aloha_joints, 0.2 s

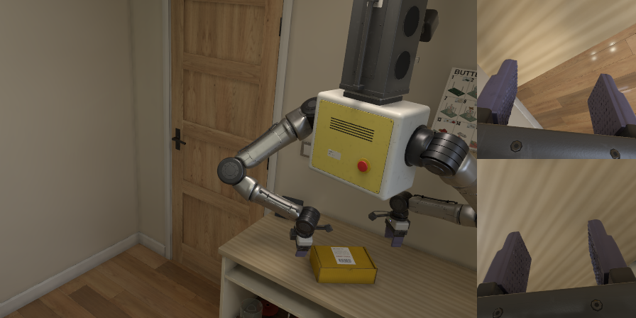R joints 48 22 -100 108 44 -80 -49, 303 -32 181, 0 0 -100, 61 79 0, 58. L joints -54 27 -51 124 -52 -83 27, -43 170 181, 26 33 -91, -56 -71 -42, 70. Torso joints 761. Base. Camera -1137 -660 1076, 62 69 -38, 76 -65 6
[-0.939, 0.471, -0.893, 2.170, -0.909, -1.456, 0.472, 0.75, 0.834, 0.391, -1.752, 1.879, 0.771, -1.390, -0.854, 0.61, 0.761, 0.000, 0.000, 0.000]

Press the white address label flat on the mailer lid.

[-0.940, 0.471, -0.892, 2.170, -0.909, -1.457, 0.472, 0.75, 0.842, 0.400, -1.748, 1.877, 0.780, -1.387, -0.866, 0.74, 0.761, 0.000, 0.000, 0.000]
